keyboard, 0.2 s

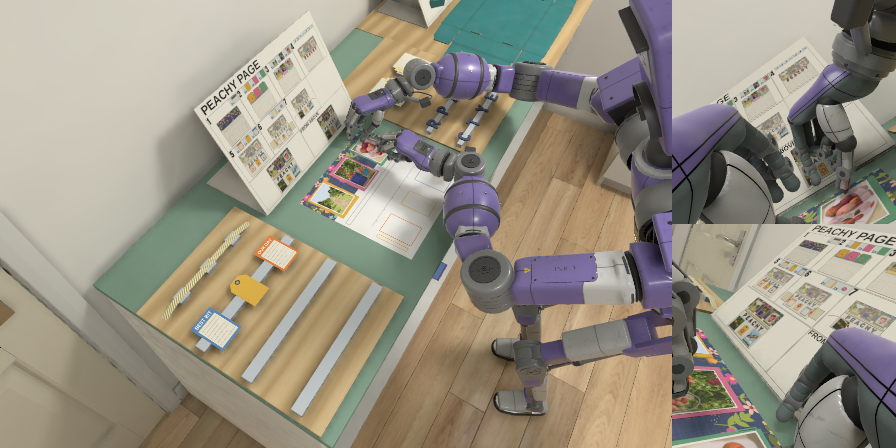R 54 918 915, -35 89 -30, -89 -41 -20, 13, tips 12 25 125, 15 63 126, 6 44 75, -10 40 66. L 129 894 841, -59 71 38, 62 70 -36, 20, tips 15 -29 124, 24 -64 125, 6 -64 125, -10 -40 66. Base. Camera 947, 0 82 57, 100 0 0

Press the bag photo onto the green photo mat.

R> d9 f4 s6 x2 thumb 3 4 0 L> a22 r9 s39 k1 e2
